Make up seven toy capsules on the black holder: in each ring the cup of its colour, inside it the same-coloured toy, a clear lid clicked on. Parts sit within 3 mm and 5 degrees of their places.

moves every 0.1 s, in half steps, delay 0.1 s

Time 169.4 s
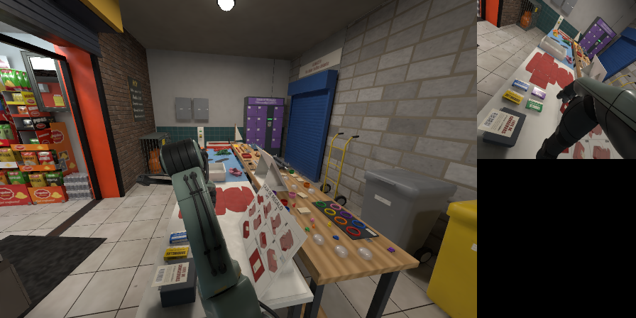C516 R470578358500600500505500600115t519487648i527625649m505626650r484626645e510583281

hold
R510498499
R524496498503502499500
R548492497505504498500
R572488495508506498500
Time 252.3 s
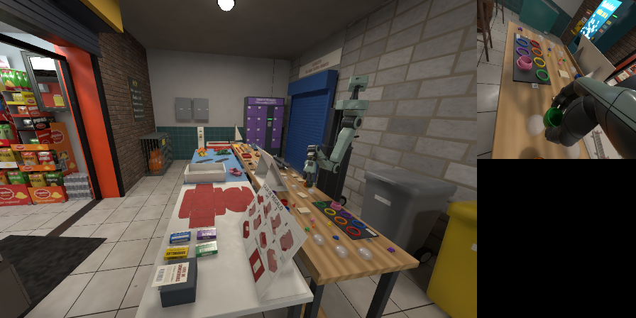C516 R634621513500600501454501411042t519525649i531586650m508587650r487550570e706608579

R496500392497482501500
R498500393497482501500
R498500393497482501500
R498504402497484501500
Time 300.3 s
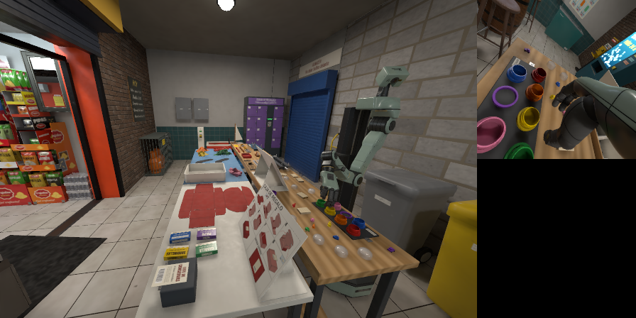C516 R624617456485599506477503403055t520519648i531593650m508594650r487549579e701605511

R424500565503516511500
R423500567505516512500
R423500567505514512500
R423500564505514512500
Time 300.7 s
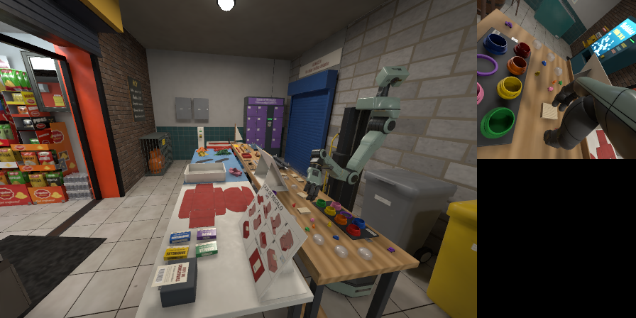C516 R607617471479597511465503406055t520519648i531593650m508594650r487549579e695602515

R423500564505516512500
R423500564503516511500
R424500565503514511500
R423500564504514514500
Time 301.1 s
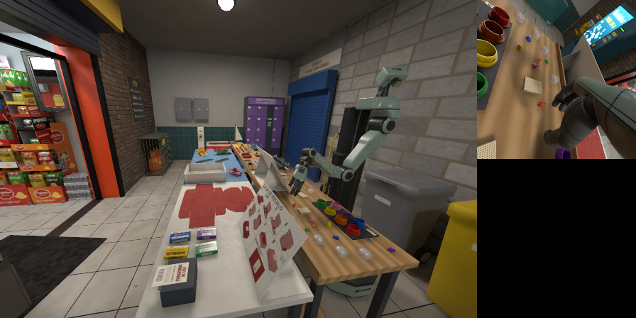C516 R589617485474595516454503411055t520519648i531593650m508594650r487549579e688598519

R424500563504516514500
R430504559503514511500
R439510551504512509500
R463518530
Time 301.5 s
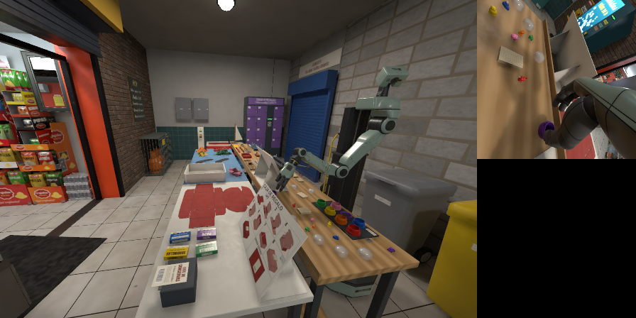C516 R572618499469592522445501417055t520519648i531593650m508594650r487549579e682594523

R484524512502502505500
R496516503
hold
hold
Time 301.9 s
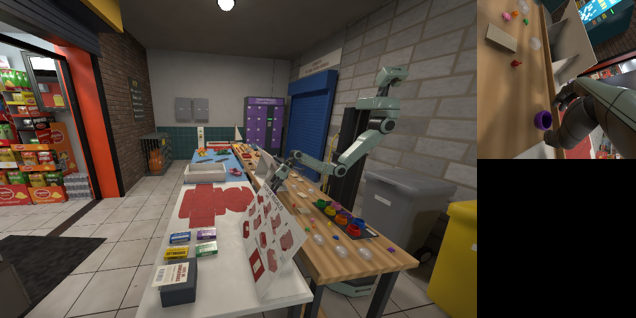C516 R568622502467591523443500418056t520519648i531593650m508594650r487549579e682594523

R501500498
hold
hold
R499510497500506500500
R495522497500512500500
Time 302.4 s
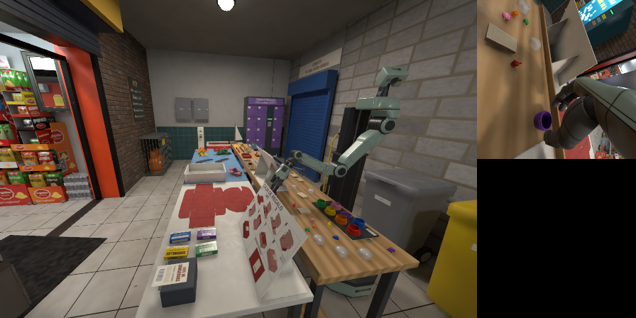C516 R568622502466591523443500418056t520519648i531593650m508594650r487549579e682594523

R490534497500512500500
R487540499500510500500
R489536503
R492526507
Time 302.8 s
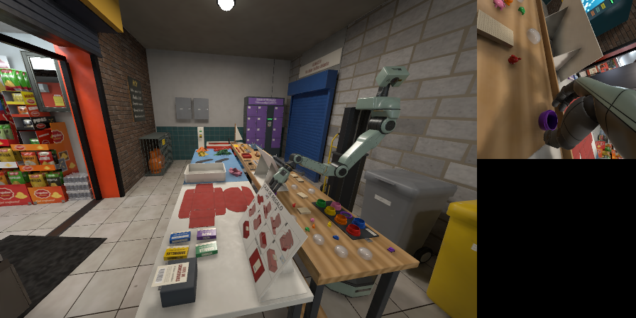C516 R566630501469592526436500423056t520519648i531593650m508594650r487549579e683595522

R497514505
hold
hold
Rt500502500i500498500m500498500
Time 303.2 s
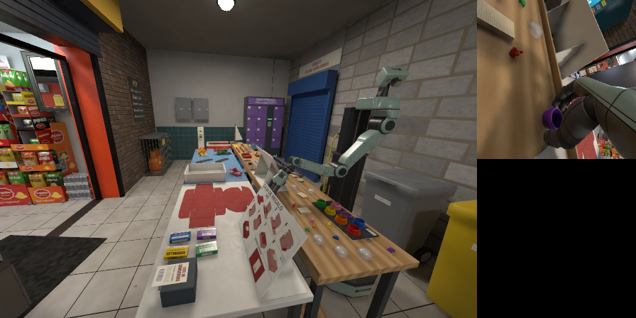C516 R565632502469591526436500423056t520519648i531593650m508594650r487549579e683595522

R500500500t500505500i500495500m500495500
Rt500505500m500495500
Rt500504500i500495500m500495500
Rt500504500i500495500m500495500
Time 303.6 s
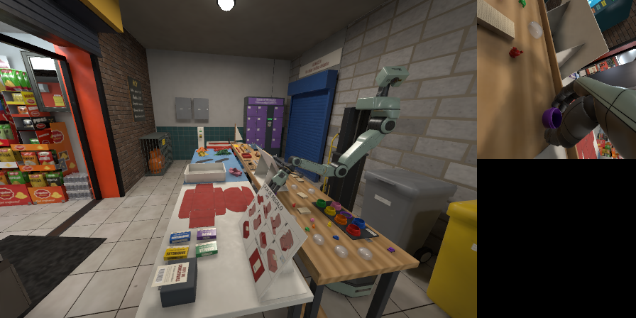C516 R565632502469591526436500423046t520523649i531588650m508589650r487549579e683595522

Ri500495500m500495500
Rt500499500i499500500m500495500
Rt500503500i499499500m500499500
Rt500507499i499497499m500499499r500500497
hold
